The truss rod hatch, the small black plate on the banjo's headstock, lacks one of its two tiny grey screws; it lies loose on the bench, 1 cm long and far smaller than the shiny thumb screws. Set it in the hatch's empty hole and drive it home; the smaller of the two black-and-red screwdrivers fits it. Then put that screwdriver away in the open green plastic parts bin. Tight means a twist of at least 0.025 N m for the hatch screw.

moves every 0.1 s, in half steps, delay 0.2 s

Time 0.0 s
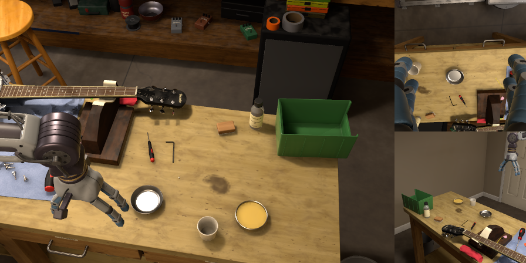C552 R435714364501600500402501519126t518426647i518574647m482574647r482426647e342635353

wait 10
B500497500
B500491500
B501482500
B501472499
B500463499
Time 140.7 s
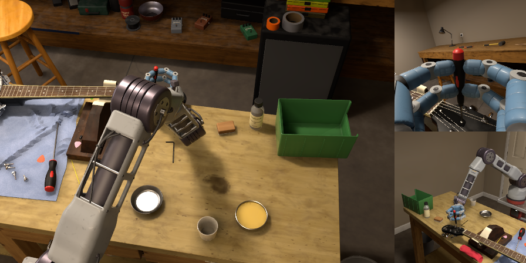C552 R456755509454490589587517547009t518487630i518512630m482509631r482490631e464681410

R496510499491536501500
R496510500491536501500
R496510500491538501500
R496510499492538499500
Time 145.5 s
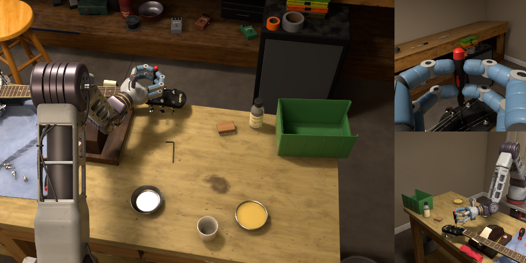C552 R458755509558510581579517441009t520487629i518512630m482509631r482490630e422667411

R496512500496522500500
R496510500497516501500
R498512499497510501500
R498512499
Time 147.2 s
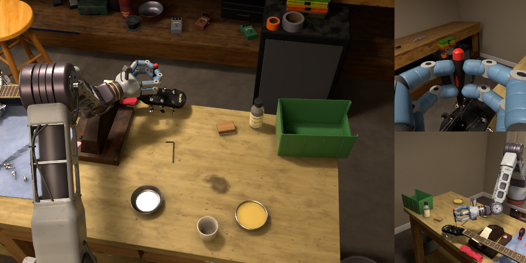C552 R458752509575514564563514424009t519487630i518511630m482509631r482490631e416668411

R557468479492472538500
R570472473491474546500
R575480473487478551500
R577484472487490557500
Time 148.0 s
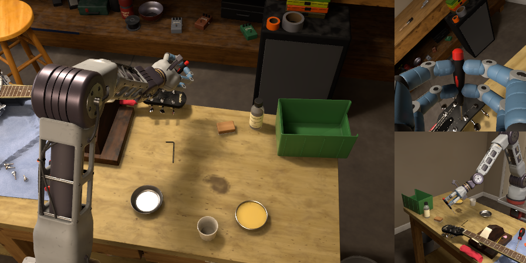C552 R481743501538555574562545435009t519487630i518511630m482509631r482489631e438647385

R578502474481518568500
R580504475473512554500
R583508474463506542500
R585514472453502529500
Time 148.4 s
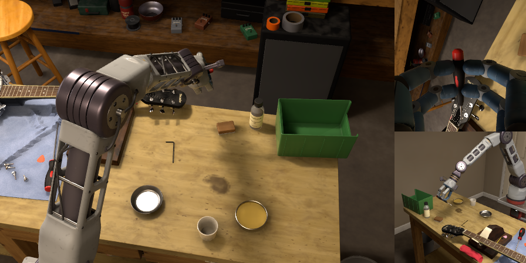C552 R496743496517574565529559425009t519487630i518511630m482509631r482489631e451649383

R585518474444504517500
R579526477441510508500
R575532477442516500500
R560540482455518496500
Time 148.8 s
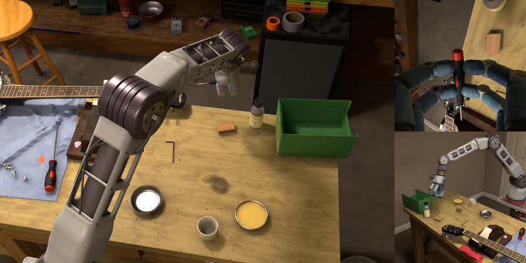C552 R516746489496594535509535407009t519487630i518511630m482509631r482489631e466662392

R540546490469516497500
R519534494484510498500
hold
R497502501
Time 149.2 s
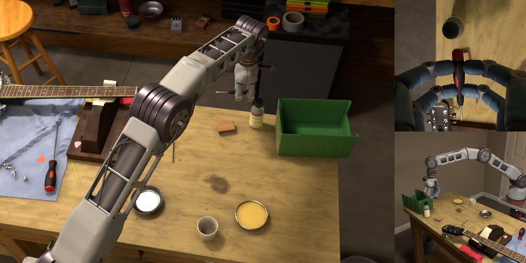C552 R529754484499600503497503400009t519487630i518511630m482509631r482489631e476683405

hold
hold
hold
B500499500
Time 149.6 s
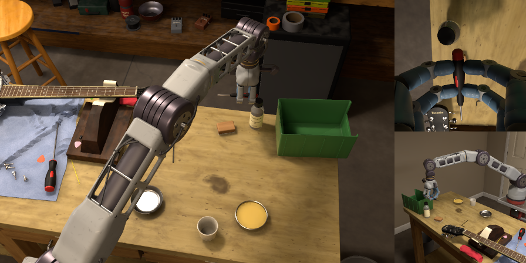C552 R530756484500600500495500400009t519487630i518511630m482509631r482489631e476686406

B500492500
B500479500
R503500499 B501465500
B502453501
B502445501
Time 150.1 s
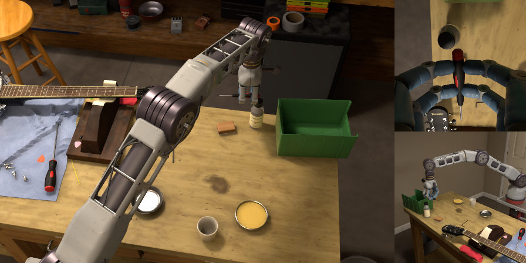C552 R533756483500600500496500400009t519486630i518511630m482509631r482489631e480686405

B502439501
Rt500516489r500525480 B503437500
B503437501
B502440501
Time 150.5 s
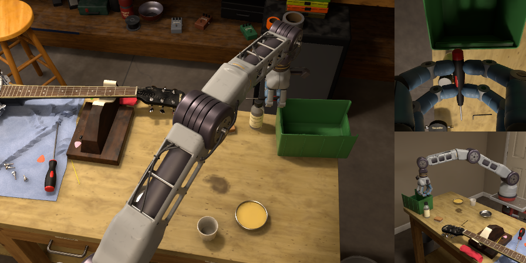C552 R555756479500600500496500400009t519486630i518511630m482509631r482489631e502685402

B501447501
B501457500
B501468500
R499500502498500499500 B501481500
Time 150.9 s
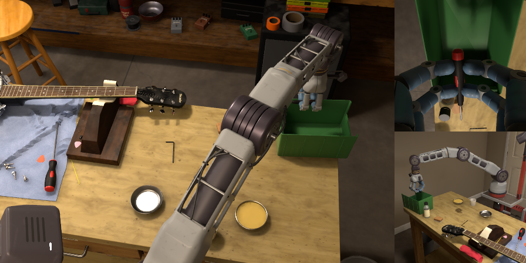C552 R578756476500600500496500400009t519486630i518511629m482509631r482489631e527686397

hold
hold
hold
hold
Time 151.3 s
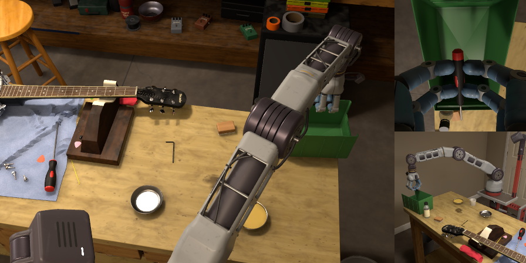C552 R589756474500600499496499400009t519486630i518511629m482509631r482489631e536686396

hold
R507524492
R513552488502502501500
R512578490
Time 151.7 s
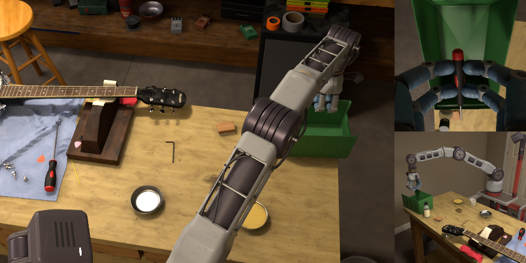C552 R589756474500600499496499400009t519486630i518511629m482509631r482489631e536686396

R507592494
R501600496
R501598498
R500588500
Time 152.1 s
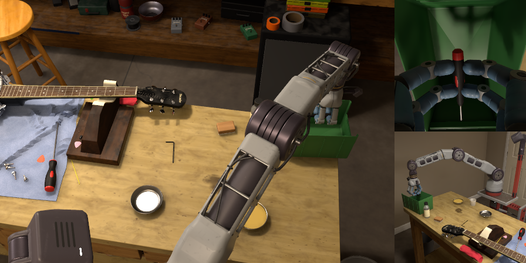C552 R591771472500600500495500400009t519486630i518511629m482509631r482489631e538689396

R500576500i501473475m501479486r501525480
R500552500
R500536500
R500526500
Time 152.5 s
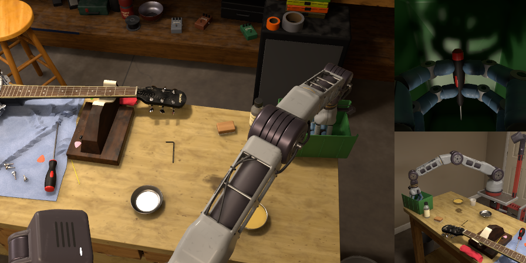C552 R591790472500600500495500400009t519486630i518511629m482509631r482489631e540696399

R500524500
R500514500
hold
R500504500
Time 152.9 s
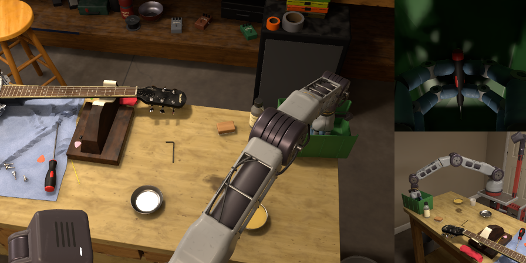C552 R591797472500600500495500400009t519486630i518511629m482509631r482489631e541699400

hold
Ri501474476m501480487r501524481
R500502500t499515490i501475478m501482489r501523483
Rt499511493i501480485m501486493r501518488
Rt500504498i500492496m500495498r500507497
Rt501500500i500499500m500499500r500500501
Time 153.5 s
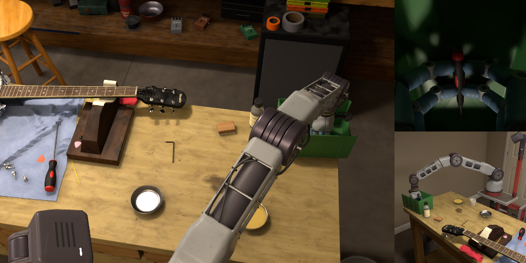C552 R591797472500600500495500400009t518486630i518511629m482509631r482489631e541699400

Rt501499500i500501500m500500499r500499500
Rm500500499
Rt500499500i500501500m500501500r500499500
Rt500497500i500503500m500503500r500497500
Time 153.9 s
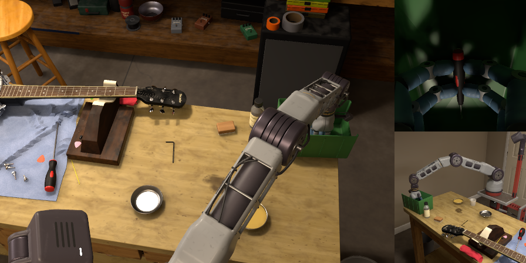C552 R591797472500600500495500400011t519485630i518512630m482510631r482488632e541699400

Rt500493501i500507501m500509500r500491500
Rt500493501i500508500m500510499r500491499
Rt500497500i500504500m500506499r500495499
Rt500502500m500502500r500499500
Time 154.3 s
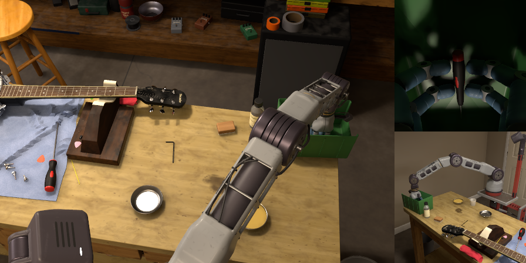C552 R591797472500600500495500400021t519480631i518517630m482515631r482483631e541699400

Ri500499501r500501500
hold
hold
R500472500
R500440500
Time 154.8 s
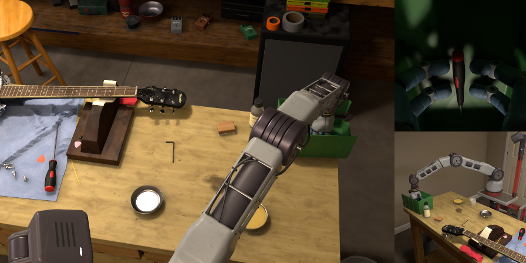C552 R591797472500600500495500400022t519481631i518519631m482519631r482480631e541699400

R500412500
R500398500
R500388500
R500388500
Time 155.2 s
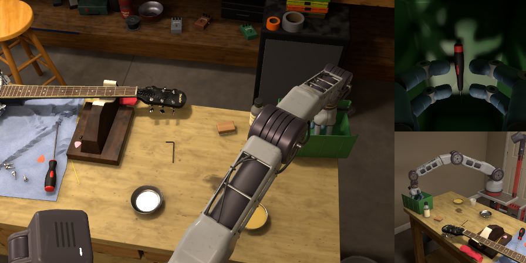C552 R591786472500600500495500400022t519481631i518519631m482519631r482481631e539694398

R500394500
R500402500
R500426500
R500450500
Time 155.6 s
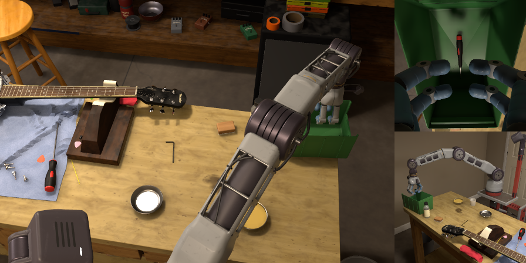C552 R591765472500600501495501400022t519481631i518519631m482519631r482481631e537686395

R500476500
hold
hold
hold
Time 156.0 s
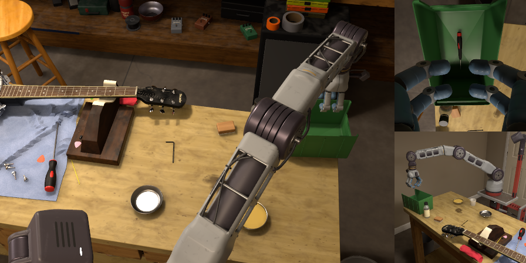C552 R591751472500600500495500400022t519481631i518519631m482519631r482481631e536684394

hold
hold
hold
hold
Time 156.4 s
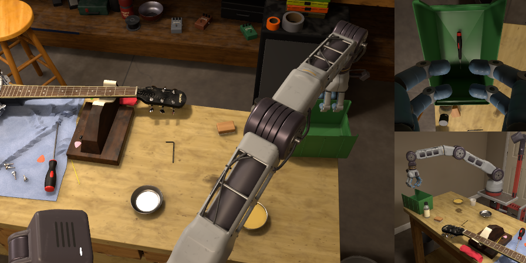C552 R591751472500600500495500400022t519481631i518519631m482519631r482481631e536684394

hold
hold
hold
hold
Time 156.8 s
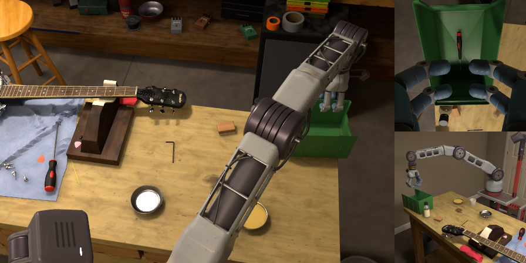C552 R591751472500600500495500400022t519481631i518519631m482519631r482481631e536684394

done
